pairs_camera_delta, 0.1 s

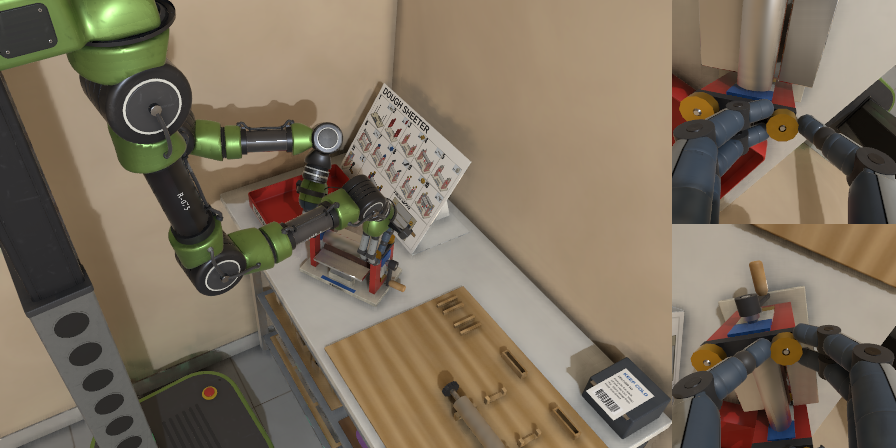R 97 70 1485, 0 73 69, -59 55 -59, 18, tips 0 -18 145, 12 16 146, -12 17 146. L -53 8 1552, 0 72 69, -43 63 -65, 20, tips 0 19 145, 12 -17 146, -12 -19 146. Base. Camera 1223, 0 -73 -69

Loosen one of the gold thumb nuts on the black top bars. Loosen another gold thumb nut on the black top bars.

R: position x=-1 y=+0 z=+0 rotation rx=-0.1 ry=-22.9 rz=-21.6 grip=-16 thumb thumb_x=+0 thumb_y=+14 thumb_z=-5 index index_x=+0 index_y=-9 index_z=-3 middle middle_x=+0 middle_y=-9 middle_z=-3 | L: position x=+0 y=+0 z=+0 rotation rx=-0.1 ry=-22.9 rz=-21.6 grip=-18 thumb thumb_x=+0 thumb_y=-13 thumb_z=-5 index index_x=+0 index_y=+10 index_z=-4 middle middle_x=+0 middle_y=+11 middle_z=-4 | base forward=+0 left=+0 turn_left=+0.0
